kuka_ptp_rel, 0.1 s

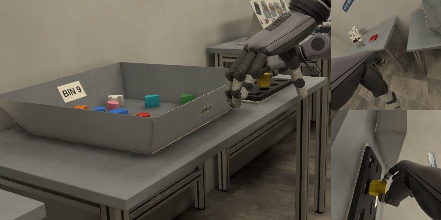R joints -44 35 80 -103 -34 97, 226 -532 797, 30 -77 -57, 95 25 16, 20, tips 15 22 124, 22 68 126, 5 45 63, -12 44 55, -28 40 51. L joints 1 27 112 23 -75 10, 487 386 956, 0 0 -100, -100 0 0, 96, tips 15 12 123, 26 -105 124, 5 -106 125, -16 -106 122, -40 -102 103. Torso joints 541. Base. Camera 712 1146 1149, -7 -96 -26, -99 9 -6

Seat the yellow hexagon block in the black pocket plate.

R: PTP_REL {A1 0.41, A2 -0.25, A3 -0.81, A4 -1.66, A5 -0.33, A6 1.26}
R: GRIP(4.3)
